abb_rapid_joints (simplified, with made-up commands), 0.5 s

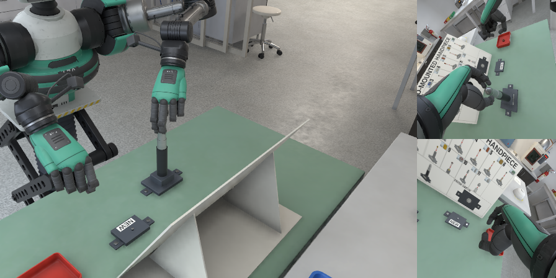R joints 122 70 -105 118 -108 64 -126, 530 -237 153, 3 6 -100, 100 0 3, 11, tips 17 28 106, 17 66 107, 7 44 74, -10 40 66, -21 40 59. L joints 121 40 -100 105 101 -53 11, 502 12 183, 0 -1 -100, -58 82 -1, 27, tips 15 -26 124, 24 -68 125, 7 -68 125, -10 -40 66, -21 -39 59. Torso joints 217. Base. Camera 1066 -528 656, -51 66 -55, 76 64 6
T_ROB_R: MoveAbsJ [121.7,69.7,-104.8,117.8,-108.2,64.5,-125.7], v10, fine, tool0;
T_ROB_R: g_MoveTo 11.4;
T_ROB_R: Set_thumb [17.4,28.4,106.4];
T_ROB_R: Set_index [17.4,65.8,107.4];
T_ROB_R: Set_middle [6.6,43.8,74.1];
T_ROB_R: Set_ring [-9.6,39.8,66.1];
T_ROB_R: Set_little [-20.9,39.5,59.2];
T_ROB_L: MoveAbsJ [121.0,40.3,-100.1,105.0,101.1,-53.0,10.7], v10, fine, tool0;
T_ROB_L: g_MoveTo 26.8;
T_ROB_L: Set_thumb [15.2,-26.1,124.3];
T_ROB_L: Set_index [23.9,-67.8,125.4];
T_ROB_L: Set_middle [6.7,-67.8,125.0];
T_ROB_L: Set_ring [-10.1,-40.2,65.7];
T_ROB_L: Set_little [-21.2,-39.5,59.0];
Set_torso [217.2];
Set_base [0.0,0.0,0.0];

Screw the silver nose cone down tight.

T_ROB_R: g_MoveTo 11.1;
T_ROB_R: Set_thumb [17.4,28.8,105.7];
T_ROB_R: Set_index [16.9,65.8,107.3];
T_ROB_R: Set_middle [6.5,43.9,73.6];
T_ROB_R: Set_ring [-9.6,39.7,66.1];
T_ROB_R: Set_little [-21.5,39.6,58.8];
T_ROB_L: MoveAbsJ [120.6,40.4,-99.7,104.7,101.8,-53.2,9.1], v10, fine, tool0;
T_ROB_L: g_MoveTo 17.4;
T_ROB_L: Set_thumb [15.2,-30.1,124.3];
T_ROB_L: Set_index [23.9,-62.8,125.5];
T_ROB_L: Set_middle [6.7,-62.8,125.0];
T_ROB_L: Set_ring [-10.2,-40.1,65.7];
T_ROB_L: Set_little [-21.0,-39.7,58.6];
Set_base [0.2,0.0,0.0];
